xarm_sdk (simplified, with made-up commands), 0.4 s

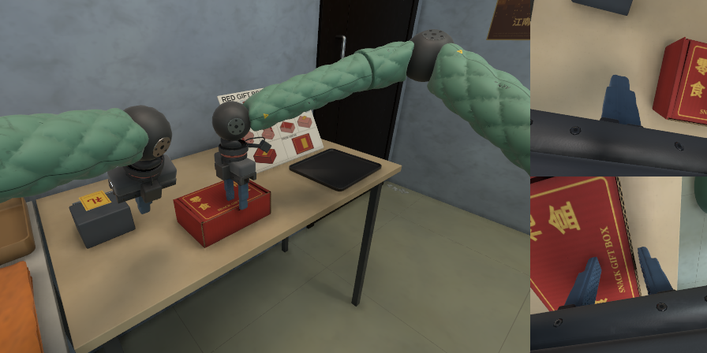R 746 -7 84, 1 1 -100, -100 -3 -1, 47. L 766 212 147, 45 2 -89, 2 -100 -1, 0. Base. Camera 197 341 485, 69 -56 -46, -63 -77 -2
right.set_servo_cartesian([745.9, -6.8, 84.4, -179.4, 0.3, -88.3])
right.set_gripper_position(360)
left.set_servo_cartesian([765.7, 211.7, 147.0, -179.2, -27.0, 0.6])
left.set_gripper_position(0)
base.move(0.0, 0.0, 0.0)

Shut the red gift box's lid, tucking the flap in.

right.set_servo_cartesian([746.1, -6.5, 81.8, -179.7, 0.3, -88.2])
right.set_gripper_position(359)
left.set_servo_cartesian([772.6, 234.0, 156.4, -180.0, -1.8, 2.1])
